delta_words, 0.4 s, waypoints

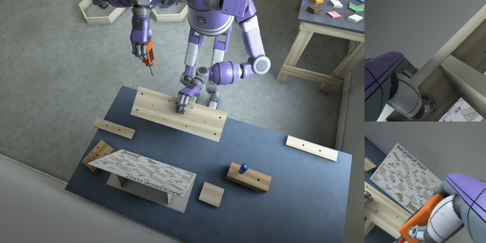R -198 731 641, -4 100 -3, -21 -4 -98, 33, tips 24 23 124, 15 72 125, 3 69 125, -12 65 120. L -88 991 507, -33 47 -82, 33 87 37, 12, tips 18 -33 124, 20 -62 125, 3 -58 124, -12 -54 121. Base. Camera 1194, -7 91 41, 100 8 0

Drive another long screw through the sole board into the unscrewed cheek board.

R up 1 away 1 close 15t499551473i505466487m502484493r500495498 L right 14 down 7 away 36 tipnear 20 tipleft 8 close 12t503450467i500529486m501512494r500500500 B500500500
